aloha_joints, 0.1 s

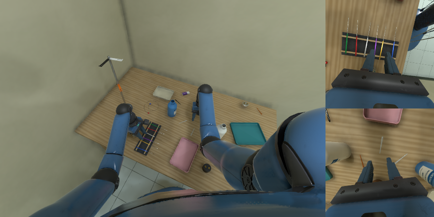R joints 20 23 74 1 -109 5, 501 -368 852, -19 9 -98, 43 90 0, 40. L joints -19 21 75 19 -104 72, 487 -4 854, -23 -26 -94, -76 65 0, 30. Torso joints 724. Base. Camera 100 -20 1640, 56 -16 -81, -28 -96 0
[-0.338, 0.372, 1.314, 0.339, -1.810, 1.258, 0.32, 0.355, 0.397, 1.299, 0.017, -1.906, 0.088, 0.42, 0.724, 0.000, 0.000, 0.000]

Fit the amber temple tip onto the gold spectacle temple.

[-0.339, 0.365, 1.310, 0.347, -1.799, 1.256, 0.22, 0.372, 0.398, 1.283, 0.013, -1.900, 0.071, 0.21, 0.724, 0.000, 0.000, 0.000]
